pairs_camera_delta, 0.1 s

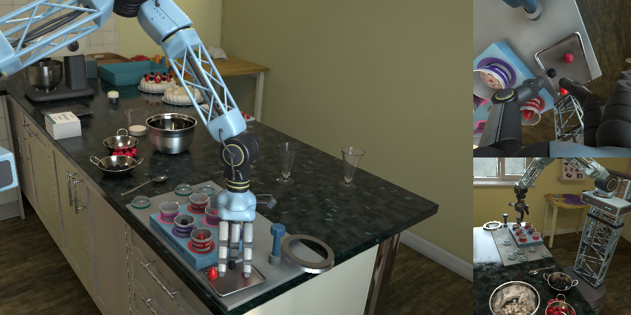R -10 240 1184, -7 93 36, 3 36 -93, 25, tips 0 -25 176, 30 123 159, 0 23 178, -30 124 157. Camera 782, 5 -91 -41

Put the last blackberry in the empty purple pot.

position x=+0 y=+2 z=+1 rotation rx=+0.0 ry=+0.0 rz=-0.2 grip=+1 thumb thumb_x=+0 thumb_y=+0 thumb_z=+0 index index_x=+0 index_y=+2 index_z=-2 middle middle_x=+0 middle_y=+0 middle_z=+0 ring ring_x=+0 ring_y=+0 ring_z=+1
